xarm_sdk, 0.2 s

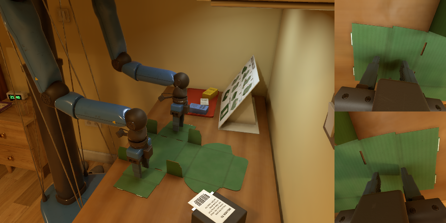R 485 -164 30, 0 8 -100, 0 -100 -8, 45. L 485 178 30, 0 -9 -100, 0 -100 9, 45. Base. Camera 899 -817 679, -38 80 -47, 90 43 0
right.set_servo_cartesian([485.4, -164.3, 30.0, -175.2, 0.2, 0.2])
right.set_gripper_position(406)
left.set_servo_cartesian([485.2, 178.5, 29.8, 174.9, 0.0, 0.1])
left.set_gripper_position(408)
base.move(0.0, 0.0, 0.0)

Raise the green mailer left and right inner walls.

right.set_servo_cartesian([484.5, -198.1, 44.7, -174.9, 0.3, 0.2])
left.set_servo_cartesian([484.0, 210.7, 45.5, 174.9, 0.0, 0.1])
base.move(-0.1, -0.2, 0.0)
